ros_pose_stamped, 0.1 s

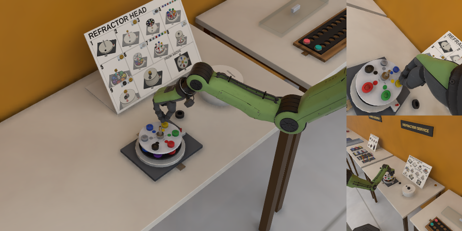R 664 -172 102, 0 0 -100, 100 -4 0, 0, tips 15 44 124, 24 51 125, 6 50 125, -10 43 57. Base. Camera 255 951 1286, 23 -68 -70, -94 -33 1
pose: {position: {x: 0.6639, y: -0.1717, z: 0.1019}, orientation: {x: 0.722, y: 0.692, z: 0.000, w: 0.001}}
gripper: {position: 0.0000}
thumb: {thumb_x: 0.0153, thumb_y: 0.0441, thumb_z: 0.1235}
index: {index_x: 0.0238, index_y: 0.0505, index_z: 0.1251}
middle: {middle_x: 0.0061, middle_y: 0.0496, middle_z: 0.1249}
ring: {ring_x: -0.0100, ring_y: 0.0428, ring_z: 0.0566}
base: {forward: 0.0000, left: 0.0000, turn_left: 0.000}

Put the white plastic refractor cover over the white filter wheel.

pose: {position: {x: 0.6642, y: -0.1719, z: 0.1039}, orientation: {x: 0.722, y: 0.692, z: 0.000, w: 0.001}}
thumb: {thumb_x: 0.0163, thumb_y: 0.0562, thumb_z: 0.1195}
index: {index_x: 0.0218, index_y: 0.0435, index_z: 0.1231}
middle: {middle_x: 0.0061, middle_y: 0.0436, middle_z: 0.1219}
ring: {ring_x: -0.0100, ring_y: 0.0438, ring_z: 0.0547}
base: {forward: 0.0001, left: 0.0000, turn_left: 0.000}
